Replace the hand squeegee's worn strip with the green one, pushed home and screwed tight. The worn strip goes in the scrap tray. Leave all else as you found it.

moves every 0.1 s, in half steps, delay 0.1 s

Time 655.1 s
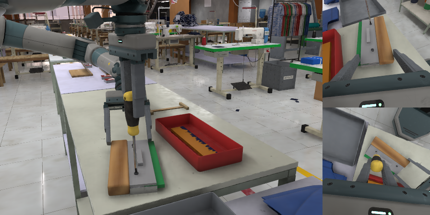C518 R486551402500600500454500589031e447486327 L476588444510564424401500486110e418533562

R500504496500656498500
R498504496500656498500e498498498
R498504496500654498500
R496504496500654498500e496494496
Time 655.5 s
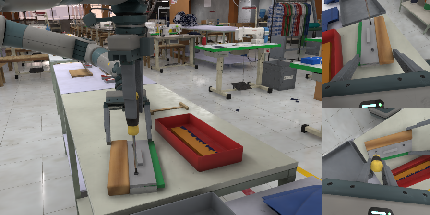C518 R486551402500600500537500593031e446486327 L476588444510564424401500486110e418533562

R496504496500652498500
R496498498500614498500
R498488498500556500500
R500484500500484500500
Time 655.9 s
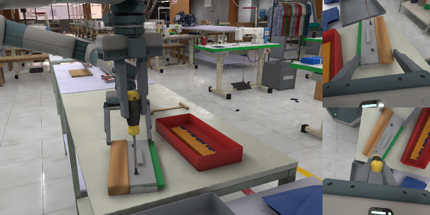C518 R485551401500600500590500543031e445485326 L476588444510564424401500486110e418533562

R500484502500422500500e502492504
R500490506500380498500
R498494506500360498500
R498498506500354500500
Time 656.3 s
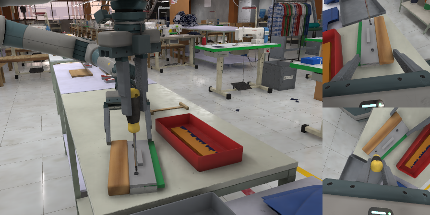C518 R486550401500600500565500576031e445484326 L476588444510564424401500486110e418532562

R498498506500352500500e506506506
R498498506500352500500
R496496506500352500500
R494496506500350498500
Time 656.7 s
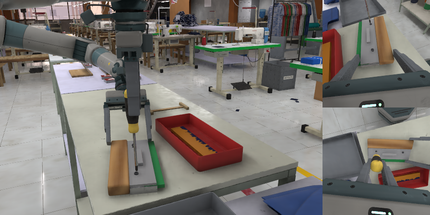C518 R486550402500600500488500599031e446485327 L476588444510564424401500486110e418533562

R494498504500350498500e504504504
R492498504500350500500
R492498504500352500500
R492498502500352500500
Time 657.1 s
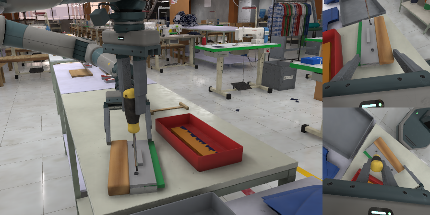C518 R485550402500600500418500557031e446486327 L476588444510564424401500486110e418532562

R492498502500352500500e502504502
R492498500498350500500
R492496500498350500500
R494496498498350500500
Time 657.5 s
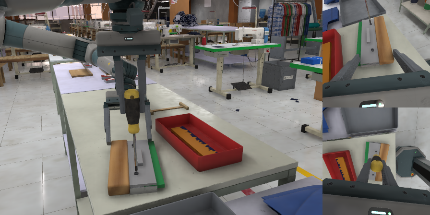C518 R484550402500600500403500477031e446487326 L476588444510564424401500486110e418533562

R494496498500350500500e500506498
R494498496500350500500
R496498496500350500500
R496498496500352500500
